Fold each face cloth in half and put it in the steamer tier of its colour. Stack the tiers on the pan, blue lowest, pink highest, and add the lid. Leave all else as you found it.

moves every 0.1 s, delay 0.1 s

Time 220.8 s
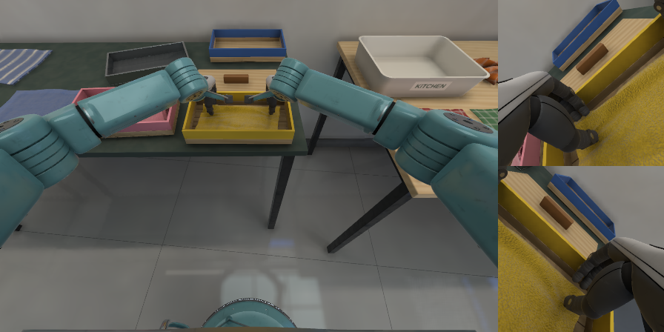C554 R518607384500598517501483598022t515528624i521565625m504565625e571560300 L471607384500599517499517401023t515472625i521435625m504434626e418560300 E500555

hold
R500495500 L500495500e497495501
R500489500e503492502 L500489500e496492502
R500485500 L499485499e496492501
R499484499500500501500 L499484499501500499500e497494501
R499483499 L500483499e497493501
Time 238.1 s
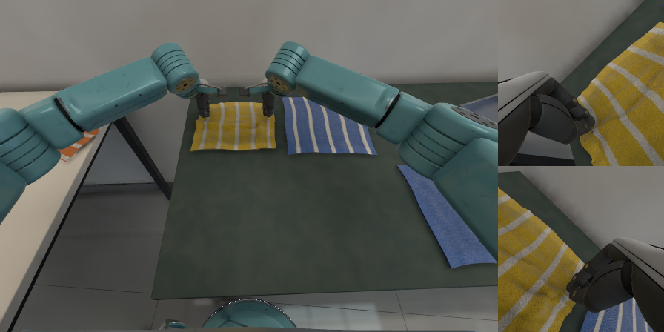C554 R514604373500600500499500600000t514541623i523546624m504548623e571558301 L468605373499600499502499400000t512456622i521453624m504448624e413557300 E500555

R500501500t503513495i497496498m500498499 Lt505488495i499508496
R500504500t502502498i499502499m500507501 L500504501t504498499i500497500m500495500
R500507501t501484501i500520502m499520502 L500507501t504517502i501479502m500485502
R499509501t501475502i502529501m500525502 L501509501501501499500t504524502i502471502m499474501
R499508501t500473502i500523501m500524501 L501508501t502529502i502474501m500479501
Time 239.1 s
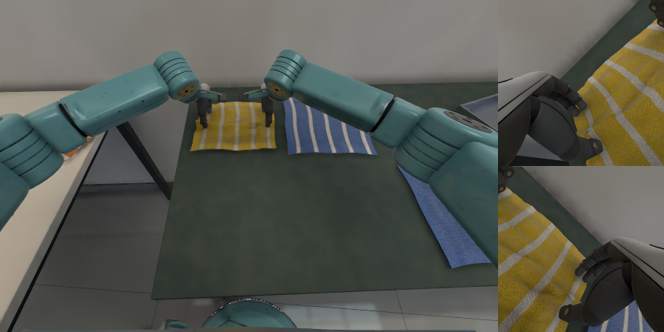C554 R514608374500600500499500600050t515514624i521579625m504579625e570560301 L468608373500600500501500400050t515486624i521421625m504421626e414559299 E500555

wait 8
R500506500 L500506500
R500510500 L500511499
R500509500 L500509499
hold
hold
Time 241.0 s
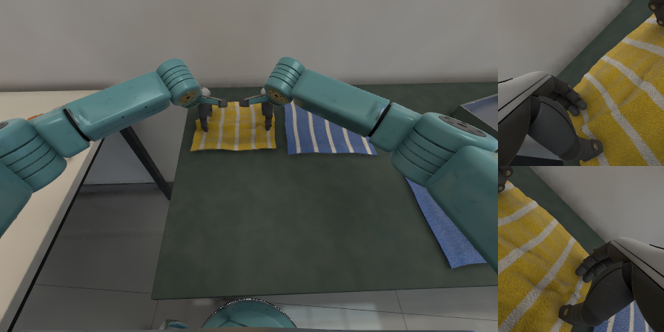C554 R514612374500600500499500600050t515514624i521579625m504579625e569561300 L468612373500600500501500400050t515486624i521421625m504421626e414561299 E500555

R500503500 L500503500
R500503500 L500503500
R500503500 L500504500
R500504500 L500504500
hold
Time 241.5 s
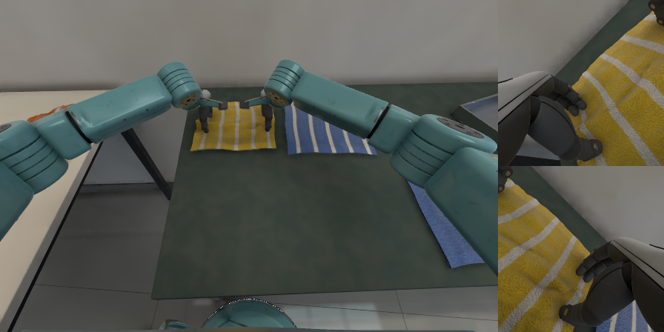C554 R514613374500600500499500600050t515514624i521579625m504579625e569562300 L468613373500600500501500400050t515486624i521421625m504421625e414562299 E500555

R500503500500500499500m501501500
L500504500t501499501
R500504500500500500500i500501501
Rm500501501 Li499499501m500499500
hold
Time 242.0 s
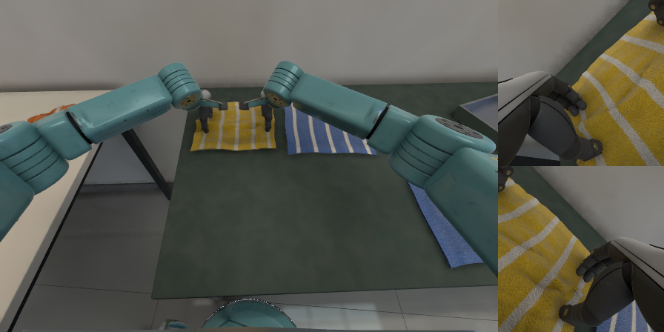C554 R514613374500600501499499600050t515514624i521579625m504579625e569562300 L468613373500600500501500400050t515486625i521421625m504421625e414562299 E500555

Li499499500
hold
R500504500t500505500i500494500m500495500 Lt501495499i500506499m500505500
Lt501495500i500505500
Rm500495500
Rt500505500i500493499m500495500 Lt501495500i500505500m500505500
Rm500495500 Lt501499500i500505500m500505500
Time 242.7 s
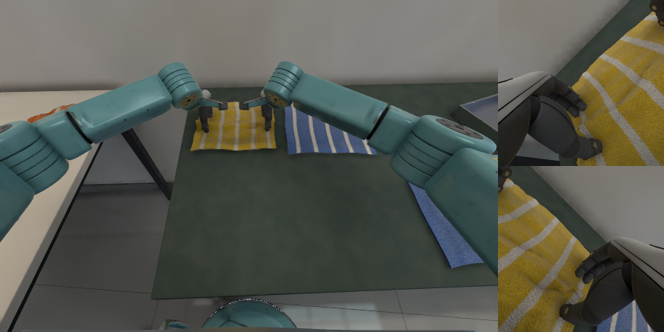C554 R514613374500600501499499600044t515516624i521576626m504576626e569562300 L468613373500600500501500400046t514485625i521423626m504424625e414562299 E500555

Rt500505500i500493500m500494500 Li500506500m500505500
Rt500505500m500494500 Li500506500m500505500
R500505499i500495500m500494500 Li500507500m500505500
Rt500506500i500492499m500493499 Li500507500m500506500
Ri500492499m500493499 Li500508499
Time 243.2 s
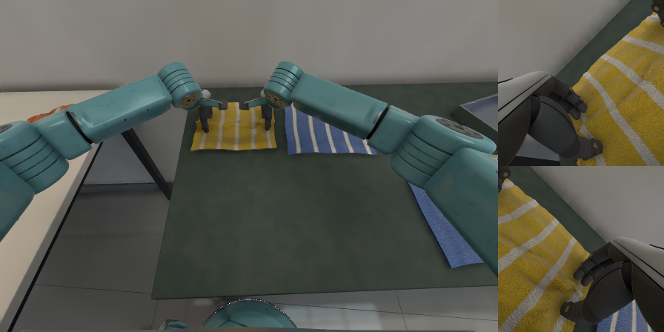C554 R514613374500600501499499600038t515518625i521572626m504572626e569562300 L468613374500600501501501400043t515486625i521427626m504428626e414562299 E500555

Rt500506499i500492499m500498499 Li500503499m500506500
Rt500502500i500493500 Lm500506500
R501504499i500493500 Lm500506499
Rt501506499i500496499m500498500 Lt501494499i500504499m500503498
Rt501514497i500491497m500495499 Lt501487498i500509498m500505497
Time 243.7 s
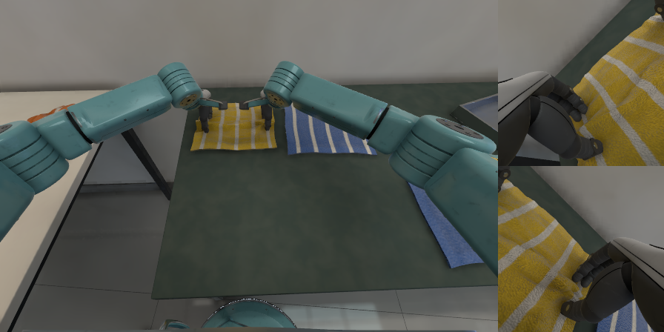C554 R514613374500600501499499600033t515520625i521566627m504569625e569562300 L468613374500600501501501400040t515486625i521430625m504432626e414562299 E500555

R500505499t502521495i499487495m501492498 Lt502480496i500513497m500506497
Rt502519495i499487495 Lt502480496i500513497m500506498
Rt501513497i499490497m500495499 Lt501484497i500510498m500505499
Rm500496500 Lt501490498i500507499m500505500
R500503499t500506499i500495499 Lt500493499i499506499m500505500
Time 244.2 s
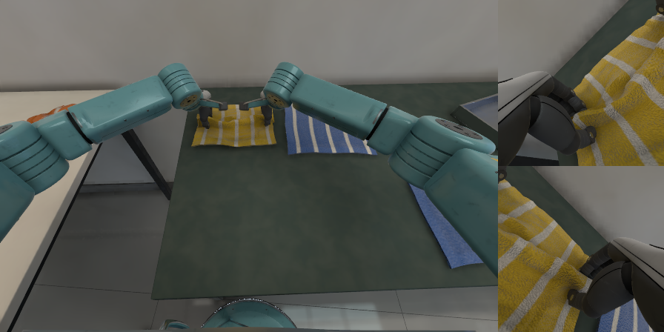C554 R514613374500600501499499600007t516537621i520556623m504562624e569562300 L468613373500600500501500400010t516466621i521442623m504439623e414562299 E500555

R501504499t500507498i500494498m500495499 L500503499t500494499i499507499m500506500
Rt500508498i500492498m500495499 L500504499t500493498i499507498m501506499
Lt501492498i500508498m501506499
R501505499t500509497m500495499 Lt501491498i500509498m501506499
Rt500510497i500491497m500495499 L499505499i500509497m500505499
Rm500495499 Lt501490497i500510497m500506499
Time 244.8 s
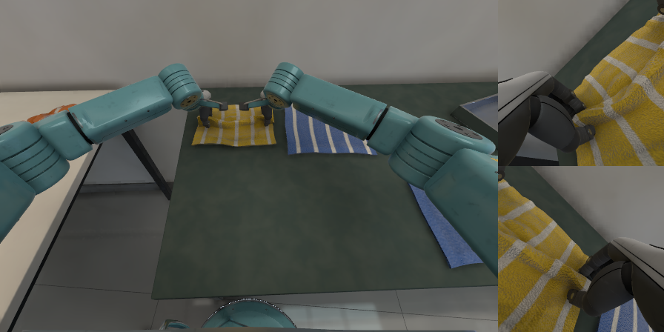C554 R514614374500600501499499600005t516537622i520555624m504560624e569562300 L468613374500600501501501400005t516464622i521445624m505444624e414562299 E500555

Rm500495499 Lt501489497i499510497
R500505499t500511497i499490497m500495499 Lm500506499
L500505498t500488496i499511496m500506498
Rt500512496m500495498 Lt501487496m500506498
Ri500489496m501494498 L499505499i500512496m500506498
R501505499t501513495
Lt501486496m500506498
hold
L500505498t500485495i499512495
Lm501506497
Lt500485495i498513495
R500504498
hold
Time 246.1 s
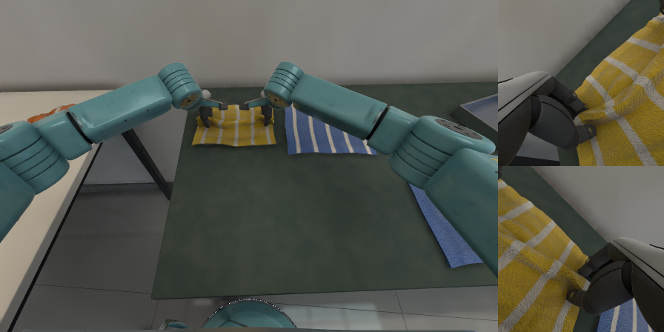C554 R514613374500600501499499600003t517537623i521554625m505557624e569562300 L468613374500600501501501400003t516465623i520446625m505448625e414562299 E500555

Rm500495498
hold
R500503499 L499503499
R500501499 L499501499499499501500
R500498499 L499499499t501484495
R500495499t500514495 L499496499
R500492500499500500500 L499492499
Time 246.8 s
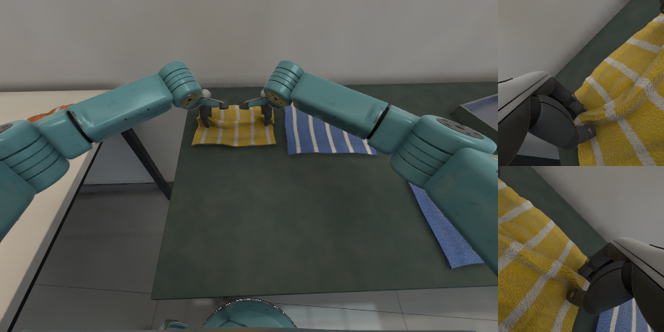C554 R514612374500600500499500600003t517537623i521554625m505556624e569562300 L468612373500600500502500400003t516465624i520446625m505448625e414561299 E500555

R500490500 L500490500i500513495m500507498
R500489500 L500489500
R500488500 L500489500m500507497
R500488500 L500487500t501483494i499513495
R500487500 L500486500m500507497
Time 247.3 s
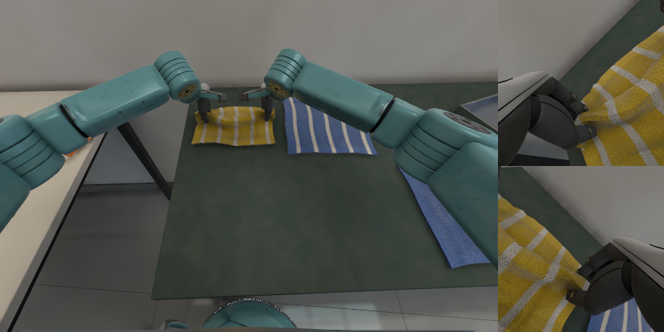C554 R514606374500600500499500600003t517537623i521554625m505556624e570559301 L468606373500600500502500400002t516466624i522447626m504449625e414559299 E500555

R500485501 L500484501i498513495
R500482501 L500483501
R500478500 L501479500499500500500t501482494i498514495
R500475500 L501475500
R500473500 L500472500t501481494m501507497
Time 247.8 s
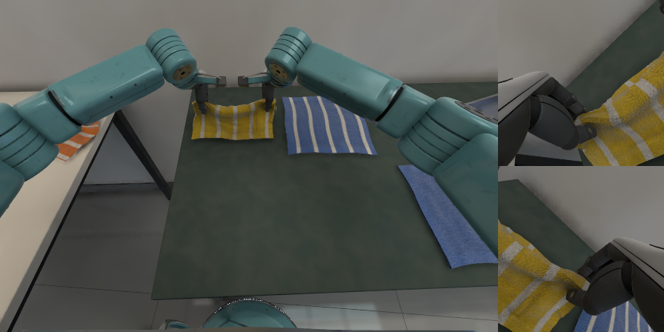C554 R514596374500600500499500600003t517537623i521554625m505556624e570555302 L468596373500600499502499400002t516466624i520448626m504450625e413555301 E500555

R500473500e500483504 L500472500i500514494e499484503
R500472500 L500473500e499484503
R501474500 L500474500t501480493m501508496e500486503
R500478500 L500478500i498514494e501489502
R500481500 L501481500
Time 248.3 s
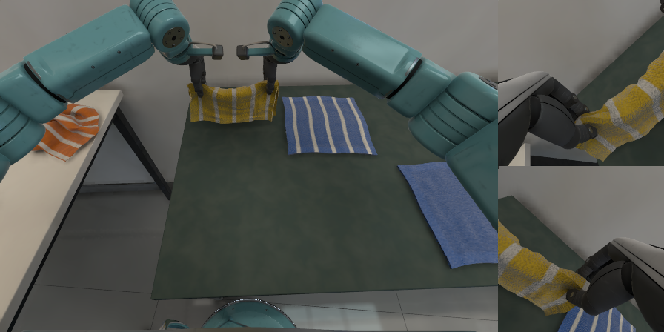C554 R514582374500600500499500600003t517537623i521554625m505556624e570547303 L468582373500600499502499400002t517466624i523448626m504450626e413547302 E500555

R500485496 L500485496
R500489490 L500489490
R501490481 L500490481
R501490473 L502490473
R501491466 L502491466
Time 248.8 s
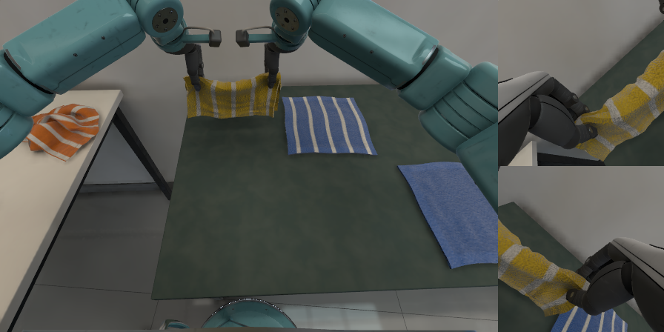C554 R514576368500600500499500600003t517537623i521554625m505556624e573545303 L468576367500600499502499400002t517466624i523449626m504450626e412545302 E500555

R501493461 L502493461
R502495457 L501495457e485499493
R502496457 L501496458e486498493
R501498472 L501498472
hold
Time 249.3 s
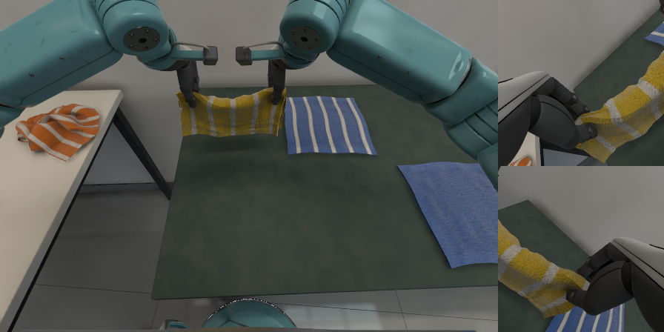C554 R515573347500600501499499600003t517537623i521554625m505556624e582547301 L469573346500600500502500400002t517466624i523449626m504450626e403545298 E500555

R500501500
hold
hold
hold
hold
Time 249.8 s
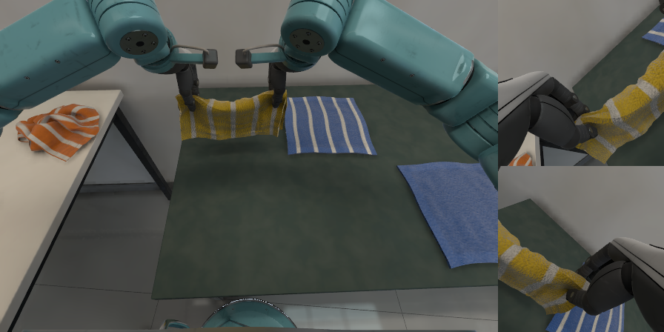C554 R515573347500600500499500600003t517537623i521554625m505556624e582547301 L469573346500600499502499400002t517466624i523449626m504450626e403545298 E500555

R500500500 B500499500
B499496500
B498492500
B497489500
B496485500
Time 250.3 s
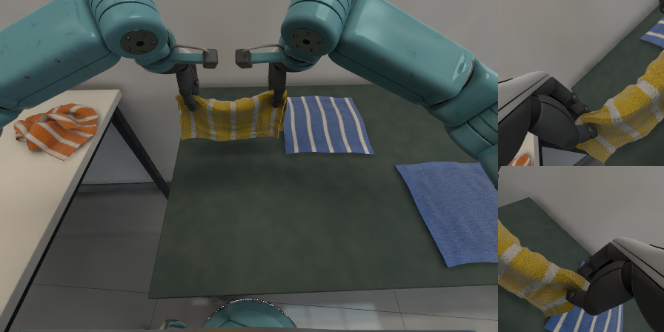C554 R515573347500600500499500600003t517537623i521554625m505556624e581547301 L469573346500600499502499400002t517466624i523449626m504450626e403545298 E500555

B495481500
B494477500
B493473500
B493470500
B492467500
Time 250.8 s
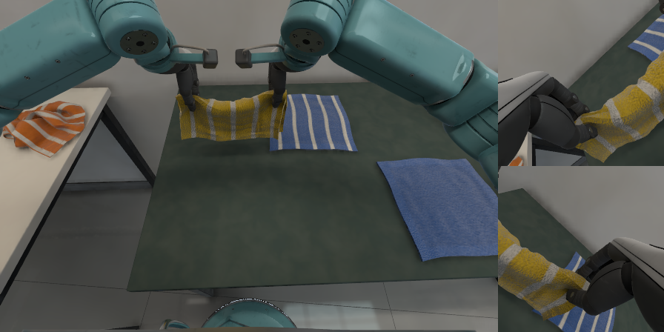C554 R515573347500600500499500600003t517537623i521554625m505556624e582547301 L469573346500600499502499400002t517466624i523449626m504450626e403545298 E500555

B491464500
B489460500
B489457499
B488454499
B488451500
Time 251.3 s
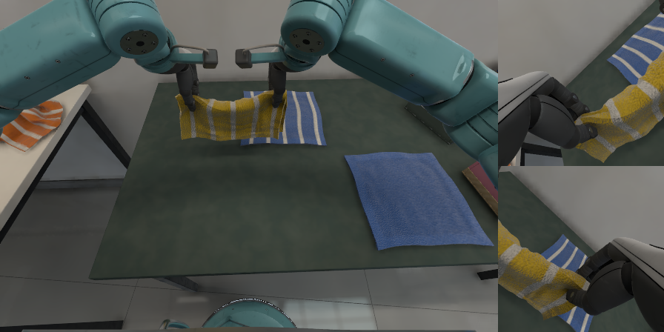C554 R515573347500600500499500600003t517537623i521554625m505556624e582547301 L469573346500600499502499400002t517466624i523449626m504450626e403545298 E500555

B487448500
B486446500
B485444500
B485441500
B484438500
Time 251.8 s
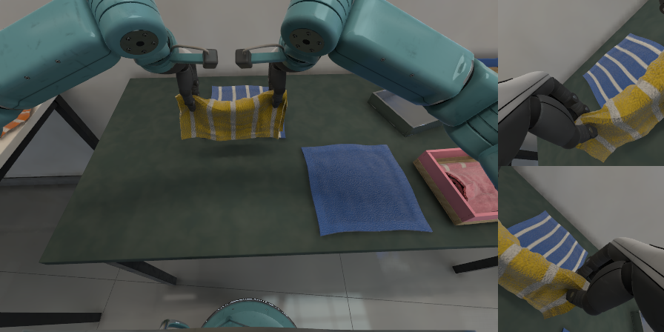C554 R515573347500600500499500600003t517537623i521554625m505556624e578547302 L469573346500600499502499400002t517466624i523449626m504450626e400545299 E500555

B484437499
B483435499
B483433500
B483432500
B483431500
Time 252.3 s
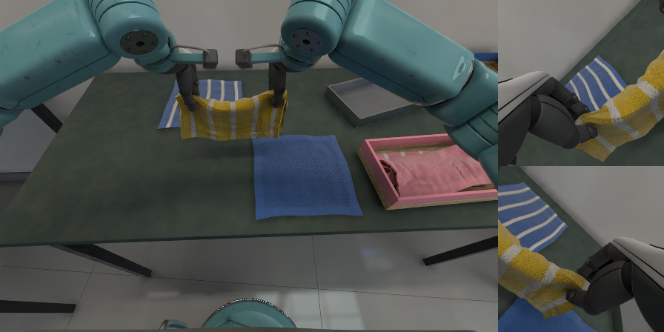C554 R515573347500600500499500600003t517537623i521554625m505556624e581547301 L469573346500600499502499400002t517466624i523449626m504450626e403545298 E500555

B482430500
B481429500
B481428499
B482427499
B482427500
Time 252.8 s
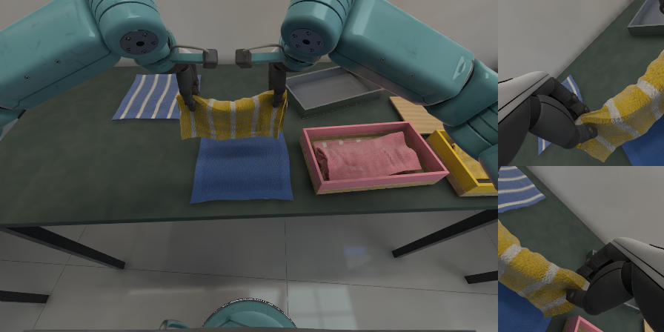C554 R515573347500600500499500600003t517537623i521554625m505556624e582547301 L469573346500600499502499400002t517466624i523449626m504450626e403545298 E500555

B481427500
B481427500
B481427500
B482428499
B482429499
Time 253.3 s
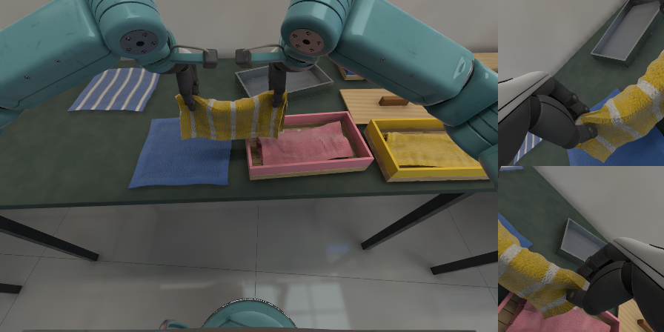C554 R515573347500600500499500600003t517537623i521554625m505556624e581547301 L469573346500600499502499400002t517466624i523449626m504450626e403545298 E500555

B482430500
B482431500
B483432500
B483433500
B483435500
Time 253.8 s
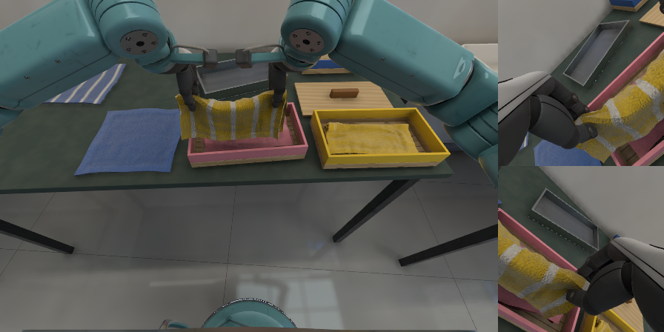C554 R515573347500600500499500600003t517537623i521554625m505556624e581547301 L469573346500600499502499400002t517466624i523449626m504450626e403545298 E500555

B484437499
B485439499
B485441500
B485443500
B486446500
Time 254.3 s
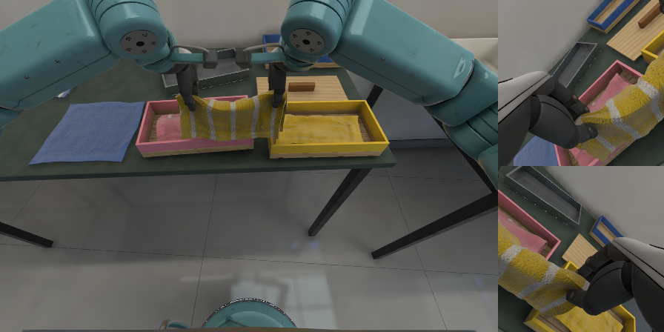C554 R515573347500600500499500600003t517537623i521554625m505556624e581547301 L469573346500600499502499400002t517466624i523449626m504450626e403545298 E500555

B487448500
B488451500
B488454500
B489458500
B490461500
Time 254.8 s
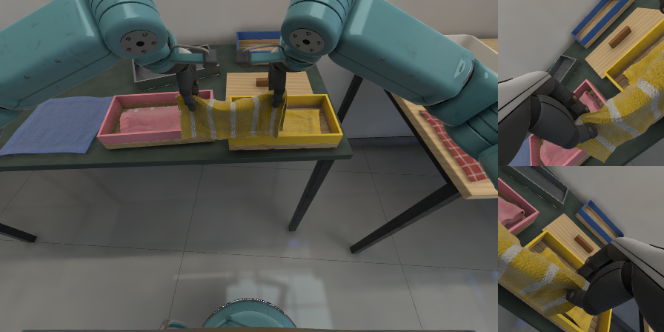C554 R515573347500600500499500600003t517537623i521554625m505556624e581547301 L469573346500600499502499400002t517466624i523449626m504450626e403545298 E500555

B491464499
B491466499
B492470500
B493474500
B495478500
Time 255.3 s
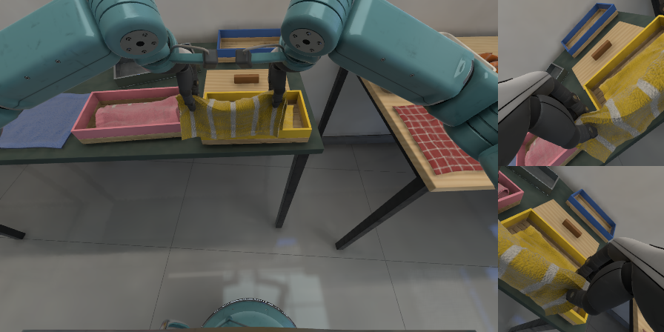C554 R515573347500600500499500600003t517537623i521554625m505556624e581547301 L469573346500600499502499400002t517466624i523449626m504450626e403545298 E500555

B496481500
B496485500
B497489500
B498492500
hold
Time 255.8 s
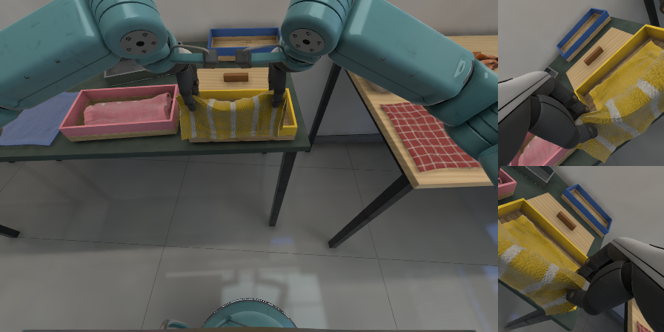C554 R515573347500600500499500600003t517537623i521554625m505556624e582547301 L469573346500600499502499400002t517466624i523449626m504450626e403545298 E500555

hold
hold
hold
hold
hold
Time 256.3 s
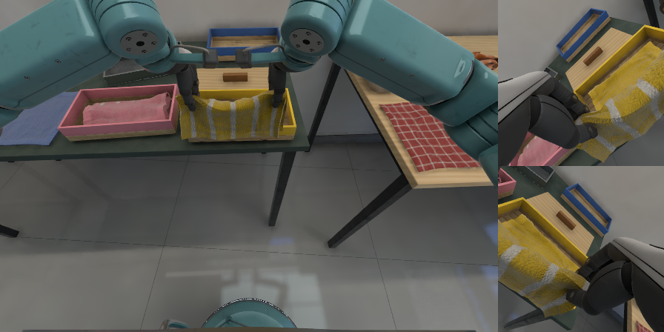C554 R515573347500600500499500600003t517537623i521554625m505556624e581547301 L469573346500600499502499400002t517466624i523449626m504450626e403545298 E500555

hold
hold
hold
hold
hold
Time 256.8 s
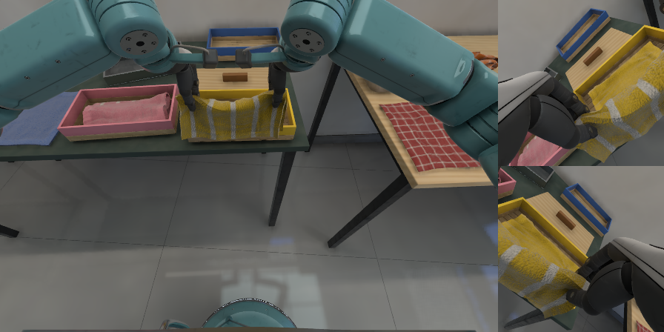C554 R515573347500600500499500600003t517537623i521554625m505556624e582547301 L469573346500600499502499400002t517466624i523449626m504450626e403545298 E500555

R505513502 L505513502
R510525505 L509525505
R512529508 L510529508501501500500
R509524509 L508524509
R505519511 L505519511
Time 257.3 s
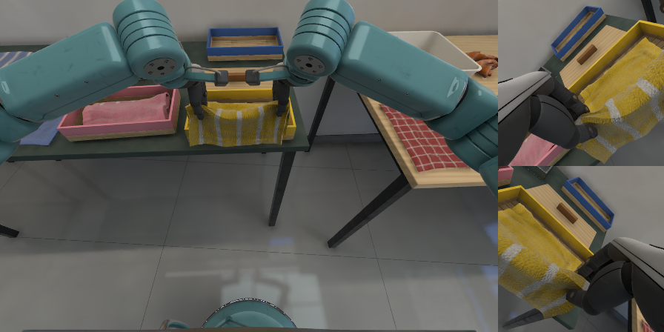C554 R519583349500600499499501600003t517537623i521554625m505556624e585553298 L472583349499600500501500400002t517466624i523449626m504450626e406551298 E500555

R503515515 L503514515
R500512519 L501512520
R499510522 L499510523
R498509524501500500500 L498510524
R498510525 L498510523
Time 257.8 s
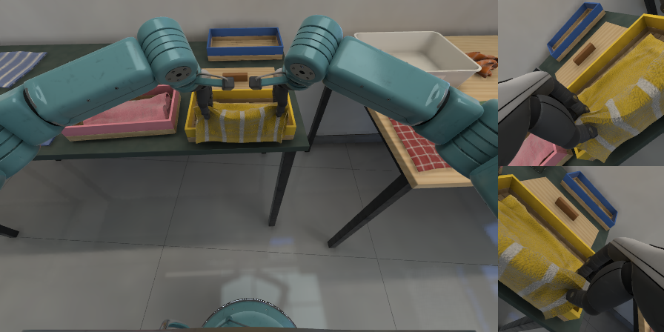C554 R519590360500600499499501600003t517537623i521554625m505556624e582555299 L473590359500600500501500400002t517466624i523449626m504450626e410553300 E500555

R499511524 L499511523e507500503
R499513522 L499512522
R500513521e489499503 L499513522
R499513521 L499514521
R499511520 L500512520
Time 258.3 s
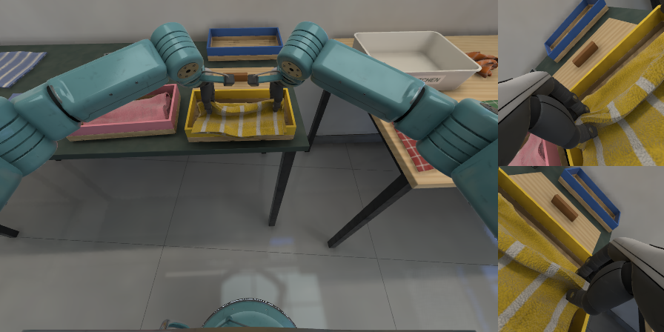C554 R519596371500600500499500600003t517537623i521554625m505556624e577556300 L473596370500600500501500400002t517466624i523449626m504450626e414554301 E500555

R499512518 L500511518
R500509516 L500509516
R500507514 L500508514
R500506512 L499506512
R500506511 L500505511
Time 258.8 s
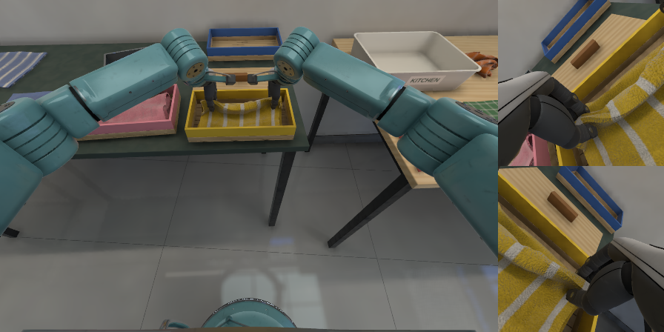C554 R519601380500600500499500600003t517537623i521554625m505556624e569556302 L473601379500600500501500400002t517466624i523449626m504450626e421555303 E500555

R499505510 L500505510
R499505509 L500505509
R500505507 L499505507
R500505506 L500506506
R500506505 L501506505
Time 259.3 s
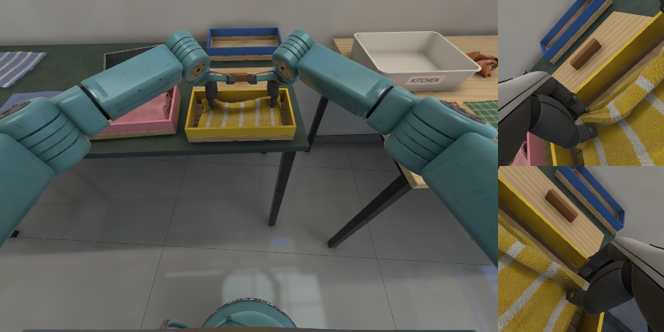C554 R519604384500600500499500600003t517537623i521554625m505556624e565556302 L473604384500600500501500400002t517466624i523449626m504450626e425556303 E500555

R500506504 L500505504
L499503502
R500501501
L500500500
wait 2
Rt500512496i499490496 Lt500481494i497512495m500506497
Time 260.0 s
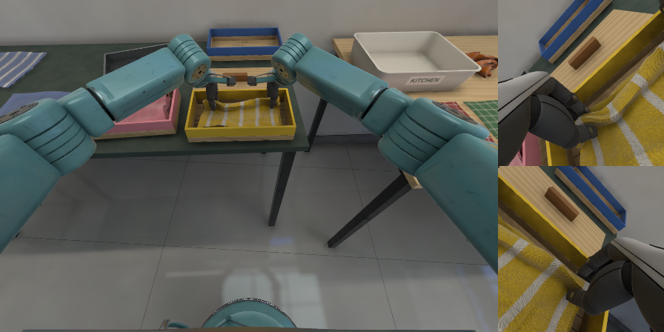C554 R519606386500600500499500600003t517537623i521554625m505556624e563557302 L472606385500600500501500400002t517466624i523448626m504450626e426556303 E500555

Rt499505499i499498499m500501500 Lt499490497i498503498m500498498
Rt498495501i500507500m499507501 Lt498501499i499491500m500490499
Rt498492501i500511500m499509501 Lt498506500i499490499m500486500
Rt498490501i500510500m499509501 Lt498508500i499487499m500486500
Rt499493501m500504501
Rt500497500i500502500m500501500 Lt500502500i500496500m500497500
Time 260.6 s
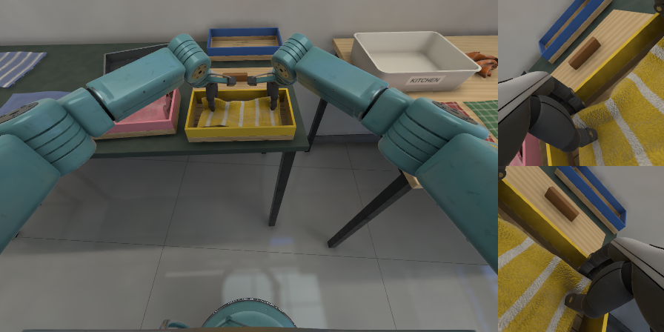C554 R519606386500600500499500600022t515528624i521566625m504566626e563557302 L473606385500600500501500400022t515472624i521435625m504434625e426556303 E500555

hold
Rt500501500
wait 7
L501500500
hold
hold
hold
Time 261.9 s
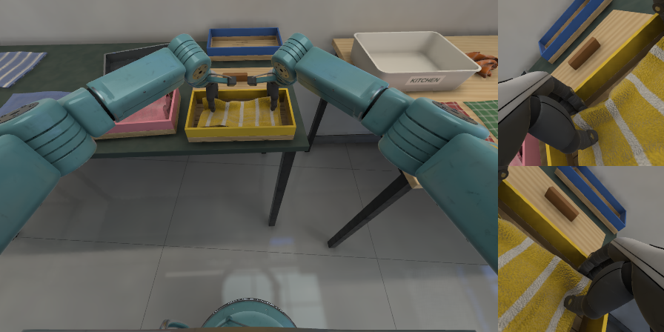C554 R519606386500600500499500600022t515528624i521566625m504565625e563557302 L473606385500600500501500400023t515472624i521434625m504434625e426556304 E500555

R500498502 L500498503500500499500
R500495505 L500496505
R500493506 L501493506
R500493507 L501492507
R500492509 L500491509
R500490510 L499491510
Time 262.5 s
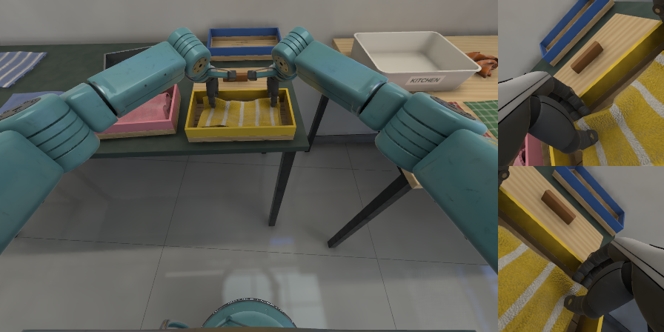C554 R519603388500600500499500600022t515528624i521566625m504565625e559554303 L473603388500600500501500400022t515472624i521434625m504436625e430554305 E500555

R499488509 L500489510
R500487507 L500487507
R500482503 L500482503
R500478500 L499477500
R500474497 L500474497
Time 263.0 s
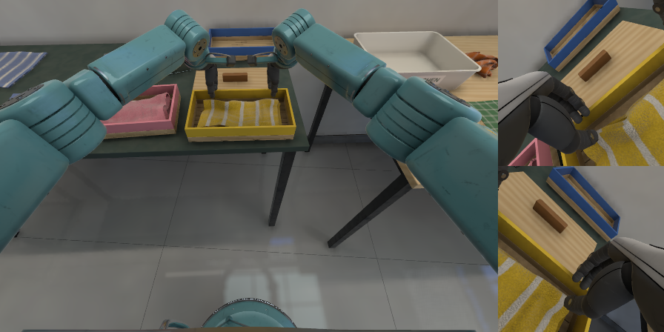C554 R519596392500600500499500600022t515528624i521566625m504565625e556549304 L473596391501600500501500400022t515472624i521434625m504435625e433550306 E500555

R501473495 L500474495
R501475493 L500475492e489487501
R502476490e515489502 L499476489
R503478485 L497477485
R504478481 L497478482
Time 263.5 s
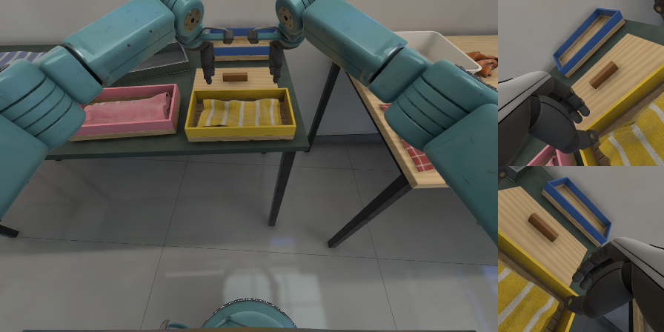C554 R519581388500600500499500600022t515528624i521566625m504565625e564543305 L473582387501600500501500400022t515472624i521434625m504435625e426543306 E500555

R504479478499500500500 L497480478
R504481478 L496481477
R503489485 L497488485
L499496494
R500500500
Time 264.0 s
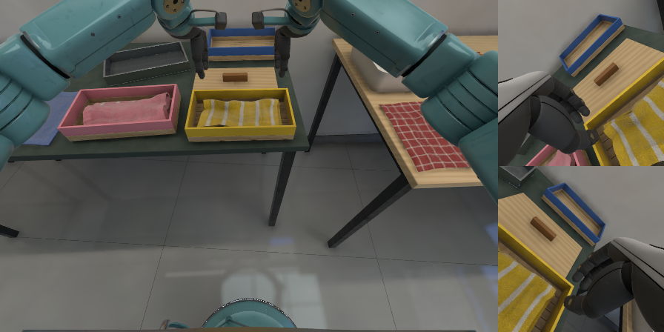C554 R521573378500600500499500600022t515528624i521566625m504565625e572542304 L471573378501600500501500400022t515472624i521434625m504435625e418542304 E500555

hold
hold
hold
B500501500
B501505500
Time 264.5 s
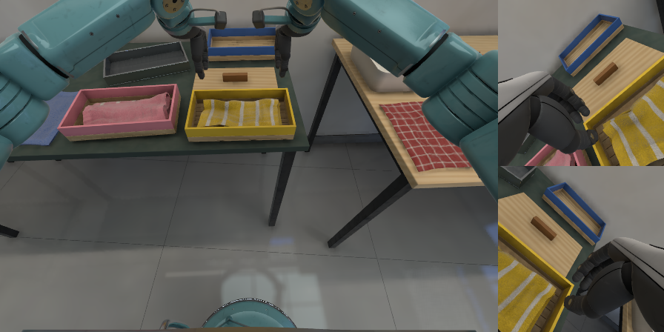C554 R521573378500600500499500600022t515528624i521566625m504565625e572542304 L471573378500600500501500400022t515472624i521434625m504435625e418542304 E500555

B501512501
B502520501
B503526501
B504532501
B504538502
